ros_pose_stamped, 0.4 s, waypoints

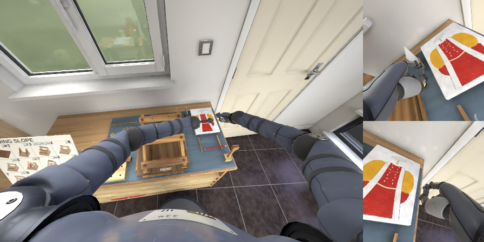R 667 -222 862, -3 10 -99, 100 -3 -3, 0, tips 33 80 94, 29 110 121, 5 41 64, -10 37 59, -22 37 56. L 616 -10 861, 1 -4 -100, -97 -24 0, 0, tips 33 -78 94, 29 -110 121, 5 -40 64, -10 -38 59, -22 -37 55. Base. Head 6 52. Camera 125 8 1558, 61 6 -79, 11 -99 0
right_pose: {position: {x: 0.6669, y: -0.2219, z: 0.8624}, orientation: {x: -0.717, y: -0.695, z: -0.025, w: 0.045}}
right_gripper: {position: 0.0000}
right_thumb: {thumb_x: 0.0330, thumb_y: 0.0801, thumb_z: 0.0942}
right_index: {index_x: 0.0285, index_y: 0.1104, index_z: 0.1214}
right_middle: {middle_x: 0.0055, middle_y: 0.0405, middle_z: 0.0642}
right_ring: {ring_x: -0.0102, ring_y: 0.0373, ring_z: 0.0588}
right_little: {little_x: -0.0221, little_y: 0.0372, little_z: 0.0562}
left_pose: {position: {x: 0.6164, y: -0.0099, z: 0.8613}, orientation: {x: 0.786, y: -0.618, z: 0.017, w: 0.010}}
left_gripper: {position: 0.0000}
left_thumb: {thumb_x: 0.0327, thumb_y: -0.0783, thumb_z: 0.0940}
left_index: {index_x: 0.0287, index_y: -0.1101, index_z: 0.1213}
left_middle: {middle_x: 0.0055, middle_y: -0.0403, middle_z: 0.0638}
left_ring: {ring_x: -0.0101, ring_y: -0.0377, ring_z: 0.0588}
left_little: {little_x: -0.0220, little_y: -0.0372, little_z: 0.0549}
base: {forward: 0.0000, left: 0.0000, turn_left: 0.000}
head: {pan: 0.105, tilt: 0.909}

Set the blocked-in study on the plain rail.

right_pose: {position: {x: 0.6653, y: -0.2186, z: 0.8199}, orientation: {x: -0.714, y: -0.698, z: -0.025, w: 0.045}}
right_thumb: {thumb_x: 0.0327, thumb_y: 0.0776, thumb_z: 0.0946}
right_index: {index_x: 0.0284, index_y: 0.1102, index_z: 0.1215}
right_middle: {middle_x: 0.0055, middle_y: 0.0407, middle_z: 0.0639}
right_ring: {ring_x: -0.0104, ring_y: 0.0373, ring_z: 0.0582}
right_little: {little_x: -0.0221, little_y: 0.0372, little_z: 0.0542}
left_pose: {position: {x: 0.6170, y: -0.0128, z: 0.8182}, orientation: {x: 0.786, y: -0.618, z: 0.014, w: 0.013}}
left_index: {index_x: 0.0287, index_y: -0.1099, index_z: 0.1218}
left_middle: {middle_x: 0.0055, middle_y: -0.0403, middle_z: 0.0637}
left_ring: {ring_x: -0.0104, ring_y: -0.0379, ring_z: 0.0589}
left_little: {little_x: -0.0218, little_y: -0.0372, little_z: 0.0549}
base: {forward: 0.0000, left: 0.0001, turn_left: 0.000}
